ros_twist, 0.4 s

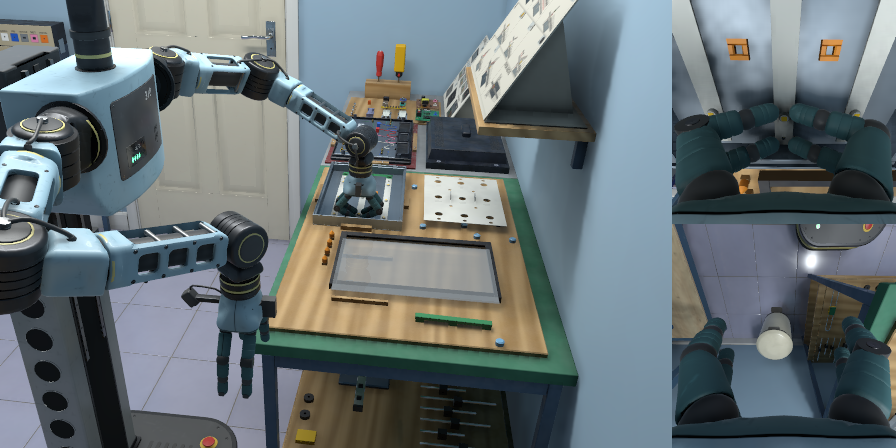R 373 -290 114, 0 0 -100, 0 100 0, 112, tips 19 -66 131, 19 66 131, -19 66 131, -19 -66 131. L 503 401 14, 0 0 -100, 100 -2 0, 8, tips 19 12 108, 19 -12 108, -19 -12 108, -19 12 108. Base. Camera 592 -1045 777, -9 88 -47, 99 11 2

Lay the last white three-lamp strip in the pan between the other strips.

right_twist: {linear: {x: 0.000, y: 0.000, z: 0.000}, angular: {x: 0.00, y: 0.00, z: 0.00}}
right_gripper: {position: 0.112}
right_thumb: {thumb_x: 0.000, thumb_y: 0.000, thumb_z: 0.000}
right_index: {index_x: 0.000, index_y: 0.000, index_z: 0.000}
right_middle: {middle_x: 0.000, middle_y: 0.000, middle_z: 0.000}
right_ring: {ring_x: 0.000, ring_y: 0.000, ring_z: 0.000}
left_twist: {linear: {x: -0.001, y: 0.001, z: -0.006}, angular: {x: 0.00, y: 0.00, z: 0.00}}
left_gripper: {position: 0.000}
left_thumb: {thumb_x: 0.000, thumb_y: 0.000, thumb_z: 0.000}
left_index: {index_x: 0.000, index_y: 0.000, index_z: 0.000}
left_middle: {middle_x: 0.000, middle_y: 0.000, middle_z: 0.000}
left_ring: {ring_x: 0.000, ring_y: 0.000, ring_z: 0.000}
cmd_vel: {linear: {x: 0.000, y: 0.000}, angular: {z: 0.000}}
